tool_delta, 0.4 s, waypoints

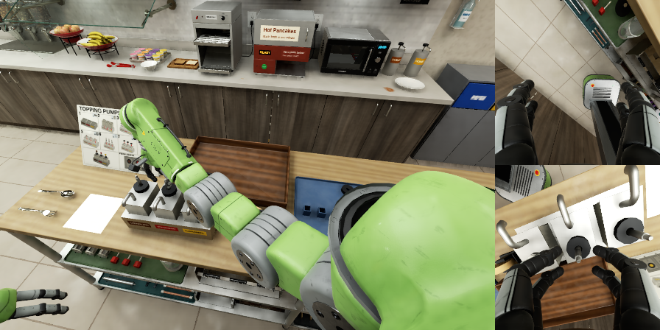R -286 568 500, 0 100 0, -89 0 46, 46, tips 19 -30 146, 18 31 147, -18 31 147, -18 -31 146. L -510 608 92, 0 100 0, 82 0 57, 126, tips 18 74 147, 18 -74 147, -18 -74 147, -18 74 147. Base. Head -35 45. Camera 797, 0 71 71, 100 0 0

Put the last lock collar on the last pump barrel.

R499500488500500500502t499499500i500501500m500499500r500500500 L500500500500500500500 B500500500
